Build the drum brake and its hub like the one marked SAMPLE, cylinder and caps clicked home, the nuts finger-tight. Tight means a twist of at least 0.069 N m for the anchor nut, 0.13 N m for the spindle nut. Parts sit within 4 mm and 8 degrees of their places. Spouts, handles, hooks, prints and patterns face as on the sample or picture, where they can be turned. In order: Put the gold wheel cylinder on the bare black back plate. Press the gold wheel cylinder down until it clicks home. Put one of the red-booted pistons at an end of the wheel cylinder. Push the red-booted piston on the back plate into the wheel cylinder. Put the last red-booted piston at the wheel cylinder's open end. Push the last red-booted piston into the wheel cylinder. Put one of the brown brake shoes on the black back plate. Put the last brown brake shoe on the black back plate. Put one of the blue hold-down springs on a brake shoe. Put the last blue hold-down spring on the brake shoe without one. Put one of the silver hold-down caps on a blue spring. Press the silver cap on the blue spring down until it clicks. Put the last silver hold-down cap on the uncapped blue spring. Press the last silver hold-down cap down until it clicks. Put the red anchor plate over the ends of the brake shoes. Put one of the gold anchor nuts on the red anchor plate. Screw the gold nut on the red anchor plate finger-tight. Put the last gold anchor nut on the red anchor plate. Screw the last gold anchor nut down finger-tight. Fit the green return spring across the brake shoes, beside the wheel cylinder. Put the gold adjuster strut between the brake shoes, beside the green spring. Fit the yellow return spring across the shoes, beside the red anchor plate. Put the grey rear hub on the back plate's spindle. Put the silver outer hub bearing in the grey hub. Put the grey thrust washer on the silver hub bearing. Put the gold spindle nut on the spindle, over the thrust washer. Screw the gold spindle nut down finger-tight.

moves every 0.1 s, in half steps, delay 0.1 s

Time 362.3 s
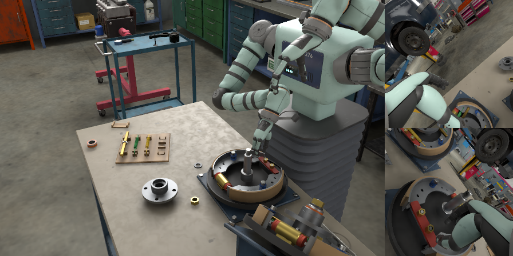C531 R553674502500600497426498432014t513520604i514558606m505536562e528657573 L555582438500600500584500554081t513510603i518411604m503410605e638570431

R404488535486514499500i499500500
R400492533484514501500
R400494530486514502500e448462576
R401496529488514503500e456460572
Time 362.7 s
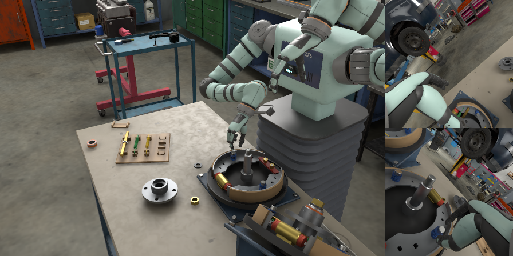C531 R532672509499599487420491441014t513521604i513558605m505536562e515652588 L554582438500600500584500554081t513510603i518411604m503410605e638570431

R401496529488514503500e468464573
R400498530486514502500e476466572
R400500533485514504500e483468570
R404502535486514505500e488472566
